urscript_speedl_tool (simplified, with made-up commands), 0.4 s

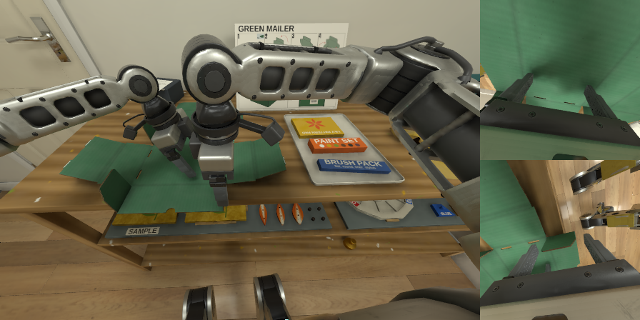R -33 270 203, 0 100 0, 2 0 -100, 89. L -126 315 312, 31 95 0, -2 0 100, 100. Base. Head -8 46. Camera 1139, 0 72 69, 100 0 0

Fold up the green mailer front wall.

right: speedl(in_tool([-0.002, -0.044, 0.023, 0.00, -0.02, -0.02]), a=5)
right: rq_move(49)
left: speedl(in_tool([0.017, 0.001, 0.052, 0.00, 0.00, 0.00]), a=5)
left: rq_move(22)
set_base([0.000, 0.000, 0.000])
set_head([0.00, 0.00])
